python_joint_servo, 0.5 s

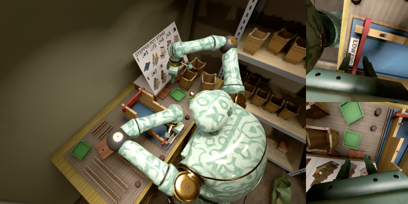R joints 152 49 -114 109 156 -111 71, 484 -239 1004, 0 0 -100, -34 94 0, 41. L joints 120 10 -93 129 129 -98 58, 324 4 861, 0 0 -100, 100 0 0, 36. Torso joints 166. Base. Camera 148 371 1739, 37 -44 -82, -79 -61 -3
right.servo_j([2.645, 0.851, -1.990, 1.904, 2.725, -1.946, 1.240])
right.gripper.move(0.041)
left.servo_j([2.096, 0.180, -1.631, 2.257, 2.249, -1.706, 1.006])
left.gripper.move(0.036)
torso.move(0.166)
base.move(0.000, 0.000, 0.000)

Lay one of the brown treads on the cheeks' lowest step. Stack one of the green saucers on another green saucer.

right.servo_j([2.604, 0.846, -1.984, 1.946, 2.683, -1.968, 1.170])
right.gripper.move(0.081)
left.servo_j([2.168, 0.192, -1.583, 2.244, 2.351, -1.718, 0.984])
